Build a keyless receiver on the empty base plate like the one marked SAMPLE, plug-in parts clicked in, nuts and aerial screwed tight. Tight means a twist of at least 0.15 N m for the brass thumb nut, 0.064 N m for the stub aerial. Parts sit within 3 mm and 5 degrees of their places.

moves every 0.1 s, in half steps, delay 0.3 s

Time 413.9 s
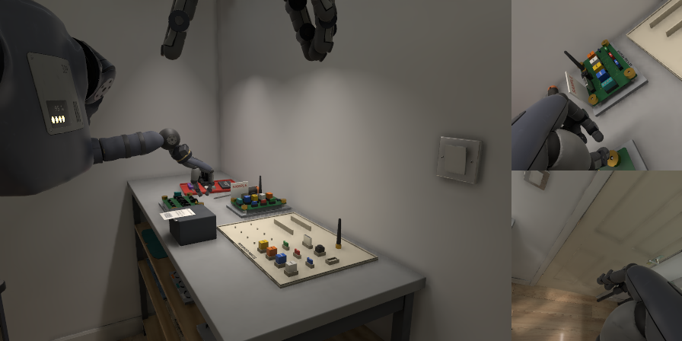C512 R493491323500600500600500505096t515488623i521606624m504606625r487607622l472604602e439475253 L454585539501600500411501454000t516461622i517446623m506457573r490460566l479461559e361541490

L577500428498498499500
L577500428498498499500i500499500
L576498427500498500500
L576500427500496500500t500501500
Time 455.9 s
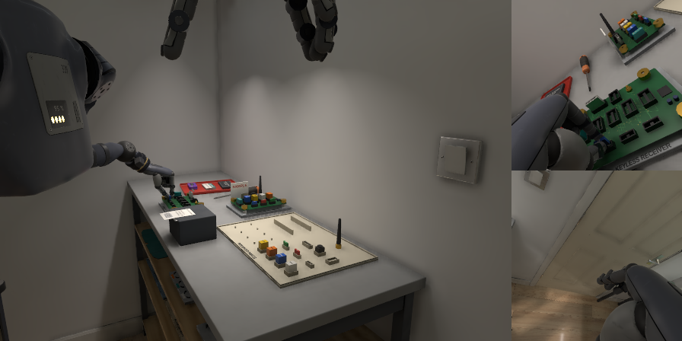C512 R493491323500600500600500505096t515488623i521606624m504606625r487607622l472604602e439475253 L418592555514599509415517450000t514456622i516444627m506455562r490457556l478459551e349543473

L500504500501500498500t503482492i504523491m500500501
L497506500505500494500t505472485i507532484r500500501
L494508501508500486500t505470483i507535482
L494512498507500488500i507536481
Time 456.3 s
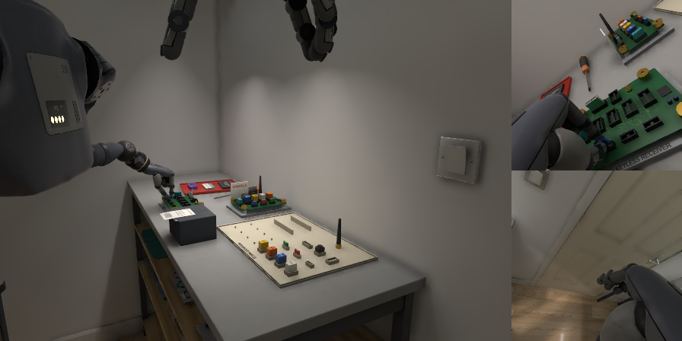C512 R493491322500600500600500505096t515488623i521606624m504606625r487607622l472604602e439475253 L418592555514599509415517450000t514457622i516444627m506455562r490457556l478459551e349543473

L496516499503500492500t505473485r500500499
L497516500502500497500
L497514500
hold
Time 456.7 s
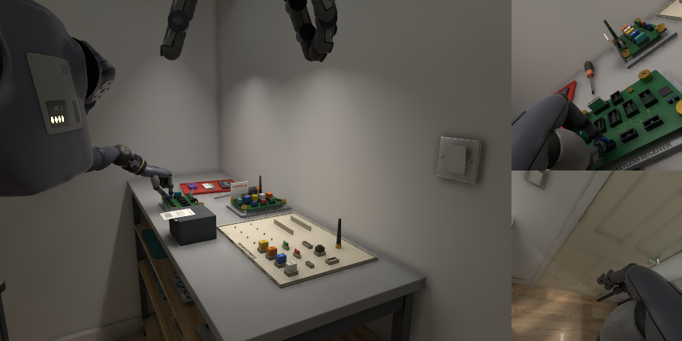C512 R493491322500600500600500505096t515488623i521606624m504606625r487607622l472604602e439475253 L417592554522597514417526451000t514455621i516444627m506455563r490457557l478459551e350546468

hold
L497518500497500500500t507468480i509541476m500500499
L494522501t507467479i509542475
L494524501500500500500t506468480
L494526501500500500500i509543474
